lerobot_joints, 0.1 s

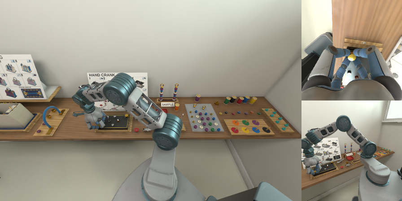R joints 56 -81 42 83 4 56 101, 568 44 53, 0 -4 -100, 19 -98 4, 18, tips 0 -19 156, 19 0 156, 0 18 157, -18 0 157. Torso joints 567. Base. Head -43 45. Camera 0 108 741, 52 -48 -71, -68 -73 0
{"j1.pos": 55.9, "j2.pos": -81.3, "j3.pos": 42.1, "j4.pos": 82.8, "j5.pos": 3.8, "j6.pos": 56.1, "j7.pos": 101.1, "grip.pos": 11, "thumb_x.pos": 0.0, "thumb_y.pos": -18.8, "thumb_z.pos": 155.9, "index_x.pos": 19.2, "index_y.pos": 0.0, "index_z.pos": 156.2, "middle_x.pos": 0.0, "middle_y.pos": 18.3, "middle_z.pos": 156.5, "ring_x.pos": -17.8, "ring_y.pos": 0.0, "ring_z.pos": 156.8, "t1.pos": 566.5, "forward.pos": 0.0, "left.pos": 0.0, "turn_left.pos": 0.0, "pan.pos": -43.1, "tilt.pos": 45.0}

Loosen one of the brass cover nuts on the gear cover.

{"j1.pos": 55.3, "j2.pos": -80.8, "j3.pos": 42.0, "j4.pos": 82.8, "j5.pos": 3.9, "j6.pos": 56.6, "j7.pos": 75.0, "grip.pos": 2, "thumb_x.pos": 0.0, "thumb_y.pos": 2.5, "thumb_z.pos": 143.4, "index_x.pos": -13.5, "index_y.pos": 0.0, "index_z.pos": 134.4, "middle_x.pos": 0.0, "middle_y.pos": -14.7, "middle_z.pos": 133.6, "ring_x.pos": 16.8, "ring_y.pos": 0.0, "ring_z.pos": 132.9, "t1.pos": 566.3, "forward.pos": 0.0, "left.pos": 0.0, "turn_left.pos": 0.0, "pan.pos": -43.1, "tilt.pos": 45.0}
